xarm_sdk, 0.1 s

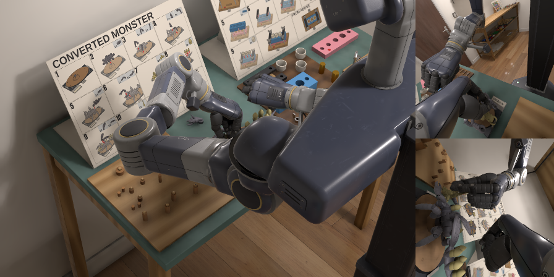R 468 -161 120, 69 -23 -68, 62 68 39, 0, tips 21 44 80, 17 47 124, 6 44 75, -10 40 66, -22 39 60. L 415 -29 94, -23 10 -97, 53 85 -4, 0, tips 18 -41 124, 17 -53 126, 6 -44 69, -10 -41 61, -21 -40 55. Base. Camera -402 787 1345, 50 -46 -73, -66 -75 1
right.set_servo_cartesian([468.4, -161.4, 120.3, 150.0, 38.0, 118.5])
right.set_gripper_position(0)
right.move_thumb(21.0, 43.8, 80.3)
right.move_index(17.4, 46.7, 124.2)
right.move_middle(6.0, 43.8, 74.6)
right.move_ring(-9.9, 39.9, 66.0)
right.move_little(-22.4, 38.6, 59.9)
left.set_servo_cartesian([415.4, -29.3, 94.5, -177.6, -14.6, 147.2])
left.set_gripper_position(0)
left.move_thumb(17.6, -40.9, 124.1)
left.move_index(17.0, -52.7, 125.9)
left.move_middle(6.1, -43.8, 68.8)
left.move_ring(-10.3, -40.9, 60.8)
left.move_little(-21.5, -39.9, 55.0)
base.move(0.0, 0.0, 0.0)

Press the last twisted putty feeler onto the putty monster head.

right.set_servo_cartesian([468.6, -161.4, 119.9, 150.1, 38.0, 118.5])
right.move_thumb(21.0, 43.9, 80.1)
right.move_index(17.1, 47.1, 124.6)
right.move_middle(6.0, 43.2, 74.8)
right.move_ring(-10.0, 39.9, 66.6)
right.move_little(-22.0, 38.6, 60.6)
left.set_servo_cartesian([414.8, -29.6, 98.4, -177.6, -14.7, 147.2])
left.move_thumb(15.4, -43.1, 123.4)
left.move_index(17.6, -48.7, 124.7)
left.move_middle(6.1, -43.8, 69.3)
left.move_ring(-10.4, -40.8, 60.8)
left.move_little(-21.1, -39.9, 55.9)
